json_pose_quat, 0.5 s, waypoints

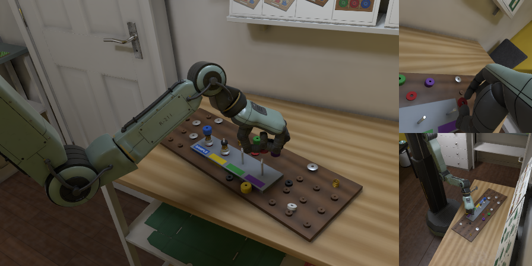R 637 -118 906, 0 -1 -100, 80 -60 0, 6, tips 22 37 129, 24 72 131, 8 53 79, -13 50 70. Base. Camera 142 -632 1473, 43 70 -57, 80 -58 -12
{"arm": {"position": [0.637, -0.118, 0.906], "rotation": [0.004, 0.893, 0.450, -0.002], "gripper": 0.006, "thumb": [0.022, 0.037, 0.129], "index": [0.024, 0.072, 0.131], "middle": [0.008, 0.053, 0.079], "ring": [-0.013, 0.050, 0.070]}, "base": [0.000, 0.000, 0.000]}

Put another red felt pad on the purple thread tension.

{"arm": {"position": [0.636, -0.113, 0.901], "rotation": [-0.001, 0.885, 0.465, -0.002], "gripper": 0.000, "thumb": [0.023, 0.042, 0.127], "index": [0.025, 0.067, 0.129]}}
